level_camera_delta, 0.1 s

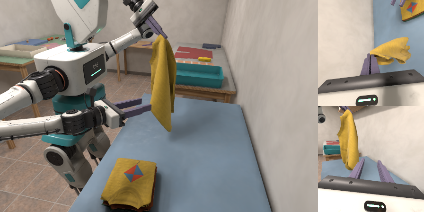R -48 370 674, 77 9 64, 64 0 -77, 50. L 26 173 952, 65 64 -41, -69 72 4, 2. Base. Camera 691, 1 49 87, 100 -3 0

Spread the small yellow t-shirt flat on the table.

R500500500500500500500 L500500500500500500498 B500500500
